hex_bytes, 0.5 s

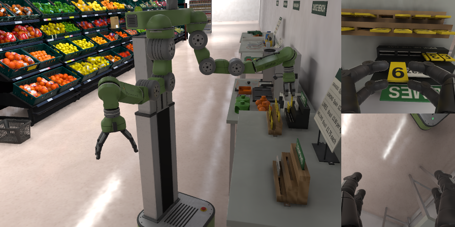R -237 535 1071, 0 100 0, 95 0 31, 126, tips 18 -74 147, 18 74 147, -18 74 147, -18 -74 147. L 700 559 1771, 9 99 -4, 24 2 97, 31, tips 18 23 131, 18 -23 130, -18 -24 131, -18 24 131. Base. Camera 1601, -2 34 94, 100 4 0

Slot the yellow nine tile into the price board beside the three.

8038067FC8008008000008008008008008008008008008008008008007EAAE08F97F181E7E7C1380080080080080080080080D7FF8007E67F4800800800
